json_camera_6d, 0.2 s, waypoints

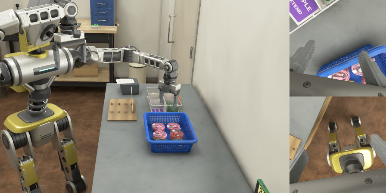R -297 -138 1219, -3 91 41, -69 27 -67, 110. L 126 35 1632, -4 91 41, 78 29 -56, 77. Base. Camera 805, 4 -91 -41
{"right": {"position": [-0.297, -0.138, 1.219], "rotation": [0.723, 0.306, -0.620, -0.690, 0.275, -0.669], "gripper": 0.110}, "left": {"position": [0.126, 0.035, 1.632], "rotation": [0.627, -0.300, 0.719, 0.778, 0.286, -0.559], "gripper": 0.077}, "base": [0.000, 0.000, 0.000]}

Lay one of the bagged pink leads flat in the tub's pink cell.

{"right": {"position": [-0.297, -0.138, 1.219], "rotation": [0.723, 0.307, -0.619, -0.690, 0.275, -0.669], "gripper": 0.110}, "left": {"position": [0.138, 0.057, 1.588], "rotation": [0.628, -0.301, 0.718, 0.778, 0.284, -0.561], "gripper": 0.077}, "base": [0.000, 0.000, 0.000]}
